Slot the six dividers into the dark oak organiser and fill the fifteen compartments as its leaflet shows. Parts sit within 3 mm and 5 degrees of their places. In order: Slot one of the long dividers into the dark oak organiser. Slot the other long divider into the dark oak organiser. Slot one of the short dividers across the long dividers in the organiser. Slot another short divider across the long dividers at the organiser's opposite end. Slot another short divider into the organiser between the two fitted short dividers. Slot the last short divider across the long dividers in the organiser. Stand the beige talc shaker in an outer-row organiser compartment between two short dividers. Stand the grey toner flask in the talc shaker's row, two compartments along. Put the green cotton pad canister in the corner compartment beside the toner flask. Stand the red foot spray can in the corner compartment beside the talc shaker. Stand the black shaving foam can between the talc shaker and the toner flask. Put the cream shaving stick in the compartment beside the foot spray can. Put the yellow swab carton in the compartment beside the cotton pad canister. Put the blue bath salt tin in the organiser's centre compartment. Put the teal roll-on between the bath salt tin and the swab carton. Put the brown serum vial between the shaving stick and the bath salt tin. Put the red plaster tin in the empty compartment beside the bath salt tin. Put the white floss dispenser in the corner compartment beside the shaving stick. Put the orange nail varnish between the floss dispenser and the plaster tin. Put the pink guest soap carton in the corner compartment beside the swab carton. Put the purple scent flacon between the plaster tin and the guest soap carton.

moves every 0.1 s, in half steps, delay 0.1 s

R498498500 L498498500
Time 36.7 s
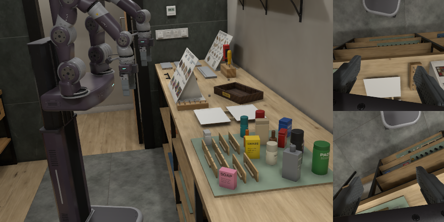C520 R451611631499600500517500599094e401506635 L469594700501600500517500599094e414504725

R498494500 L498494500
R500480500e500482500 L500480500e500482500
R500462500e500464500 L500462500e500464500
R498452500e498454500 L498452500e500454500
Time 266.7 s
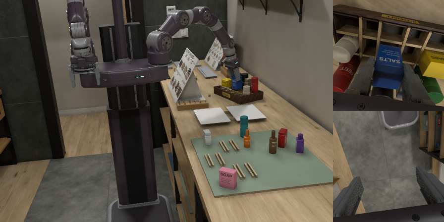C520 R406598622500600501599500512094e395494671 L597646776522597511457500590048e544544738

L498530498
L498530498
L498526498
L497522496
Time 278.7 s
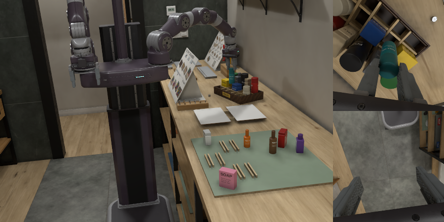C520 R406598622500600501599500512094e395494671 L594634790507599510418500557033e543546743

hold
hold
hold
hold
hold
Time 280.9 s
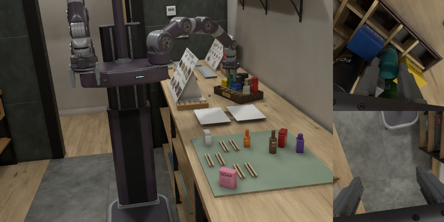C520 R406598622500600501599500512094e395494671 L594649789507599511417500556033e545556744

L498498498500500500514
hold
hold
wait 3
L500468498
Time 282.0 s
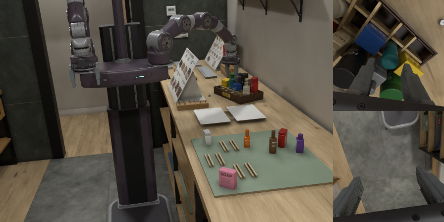C520 R406598622500600501599500512094e395494671 L595639786508599511418500558047e545545739

L524482378502522498500
L524492366502526498500
L522494365502528498500
L520494365502530498500
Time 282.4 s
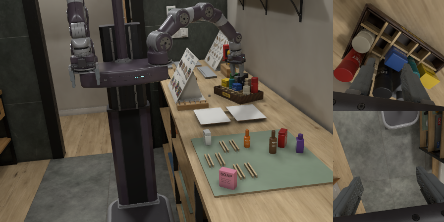C520 R406598622500600501599500512094e395494671 L600636761511599512429499571047e547534725

L520494363502530498500
L517496361502532498500
L516496364499534496500
L514496364499534496500
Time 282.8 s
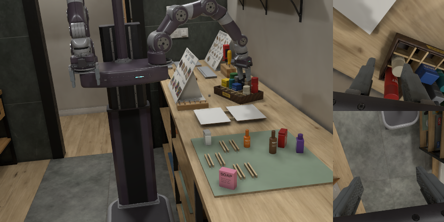C520 R406598622500600501599500512094e395494671 L605635732516598511447499585047e549529709

L512496362501534496500
L509496361501536496500
L507496361499536494500
L505496361499536494500
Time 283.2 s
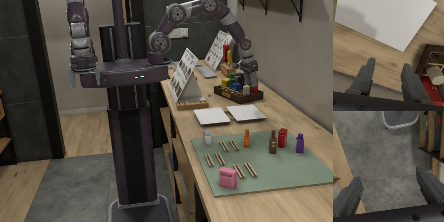C520 R406598622500600501599500512094e395494671 L607635703521597508470498595047e549527694

L505494361499536494500
L501496362497536496500
L499496360497538496500
L497496361497538494500
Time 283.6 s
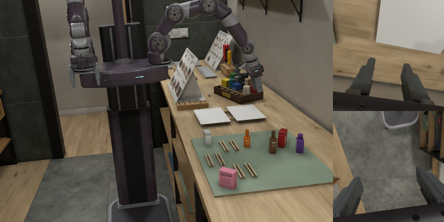C520 R406598622500600501599500512094e395494671 L609634674526597502495499600047e548527679

L495494361497536494500
L493496361497534494500
L489496360497534494500
L487496360497534494500
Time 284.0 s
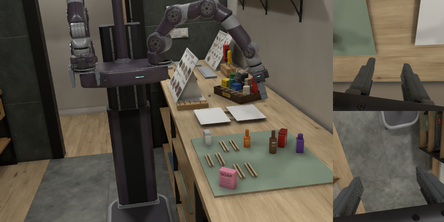C520 R406598622500600501599500512094e395494671 L608633645529596495521499598047e546530665

L487494362497534496500
L485496363495532497500
L481496361495532495500
L479496364495530495500
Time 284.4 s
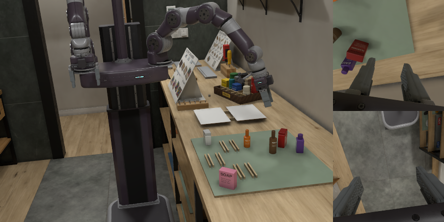C520 R406598621500600501599500512094e395494671 L605633616529595487543499590047e543536652

L477496364495528497500
L477502376495524497500
L479510396495520497500
L484520426496514499500
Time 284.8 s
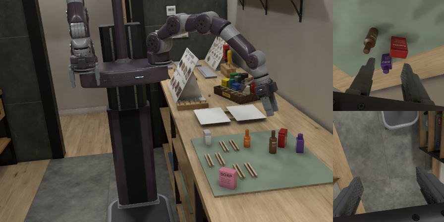C520 R406598621500600501599500512094e395494671 L601633589529594480559499580047e540547641

L488524455498508498500
L493518481
hold
hold
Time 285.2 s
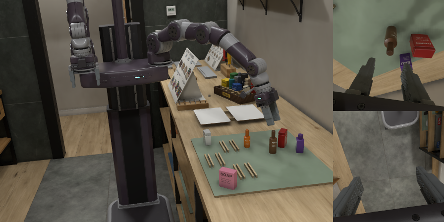C520 R407598621500600501599500512094e395493671 L600637580528593478563499577047e540552637

hold
hold
hold
L498498502
L499496504
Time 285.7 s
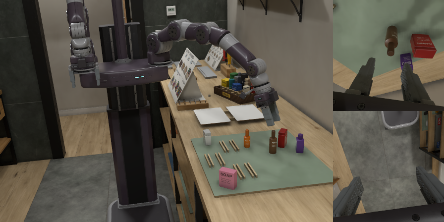C520 R406598621500600501599500512094e395494671 L600637580528593477563500577047e540552638

hold
hold
L498498502
hold
L498504502
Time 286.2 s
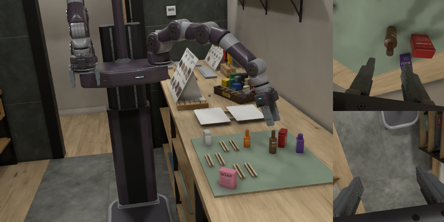C520 R406598621500600501599500512094e395494671 L600637580528593477563500577047e540552638

L496518503
L497532505498502500500
L497540505
L496540503
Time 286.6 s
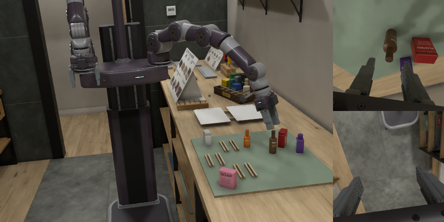C520 R406598621500600501599500512094e395494671 L600644581528593477564500577047e541557638

L496536501
L496528503
L498520502
L498510502
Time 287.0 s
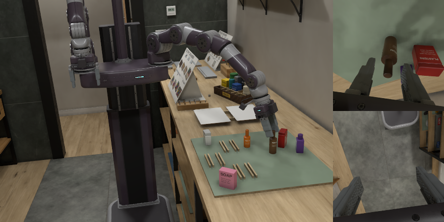C520 R406598621500600501599500512094e395494671 L599651581528593476564500577047e541562637

hold
hold
hold
hold
L498498500500500500463
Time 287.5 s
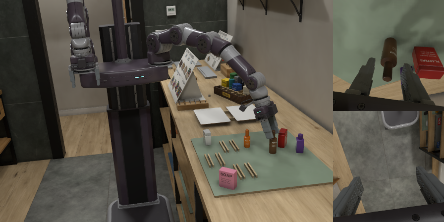C520 R406598621500600501599500512094e395494671 L599651581528593476564500577047e541563637

hold
L498496502
hold
hold
L496496503500500500496
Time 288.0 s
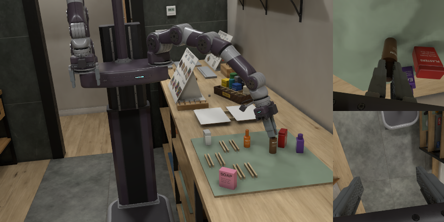C520 R406598621500600501599500512094e395494671 L599651581528593477564500577014e541563637

hold
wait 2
L499472508500498500504
L499448520
L502440548500494500500
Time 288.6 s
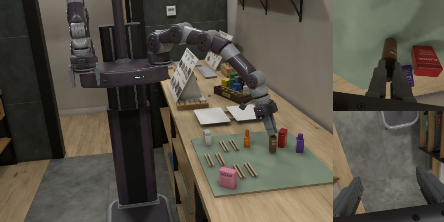C520 R407598621500600501599500512094e395493671 L600647582528593477563500577014e541557638

L501448581500488500500
L505458603500486500500
L508468610502484500500
L511474612502482502500
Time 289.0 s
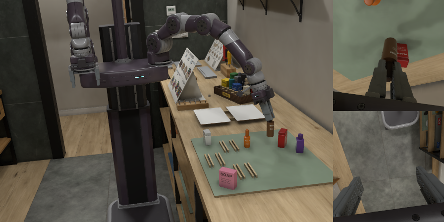C520 R406598622500600501599500512094e395494671 L601638602531593479556501583014e542541648

L511476612502482502500
L512476611502480500500
L512474611502480500500
L512474611502480500500
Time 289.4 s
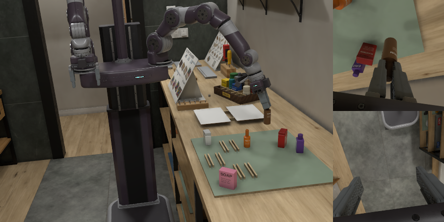C520 R407598621500600501599500512094e395494671 L604634625533593483544500590014e543531659

L514476611500480500500
L515480613500478500500
L517484615502478502500
L515486615502478502500
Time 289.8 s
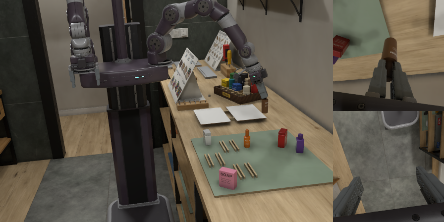C520 R406598622500600501599500512094e395494671 L607630648535593488530501595014e543525671

L515486613502476500500
L515486613502476500500
L513486613502478500500
L513486613500478500500
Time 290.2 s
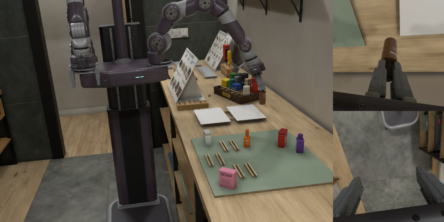C520 R406598622500600501599500512094e395494671 L611627672536593495514500599014e544522683

L511486614500476500500
L509486614502476500500
L507486614502476500500
L505488615502478500500
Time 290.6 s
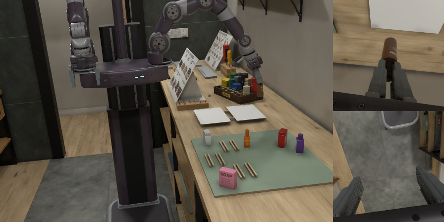C520 R406598622500600501599500512094e395494671 L613625695536593501497501600014e544521694

L501488613502478500500
L499486614502478500500
L497486614502478500500
L493486615502478500500
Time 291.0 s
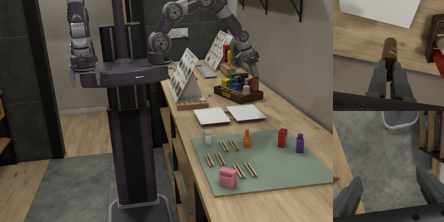C520 R406598622500600501599500512094e395494671 L613623719536593506481500598014e544521705

L490486613502480500500
L486488612500480500500
L482488612502482500500
L478492611502482500500
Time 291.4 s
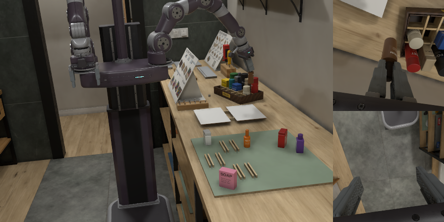C520 R406598622500600501599500512094e395494671 L611620743535593511468500595014e542522716

L475500608502484500500
L475516595502486500500
L475536579502488500500
L482554550502492500500
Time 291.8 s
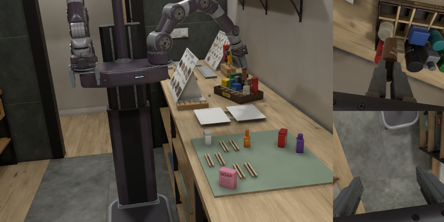C520 R406598622500600501599500512094e395494671 L606624763533593515458500591014e541527726

L490564524
L495560509
L496548503
L496526501
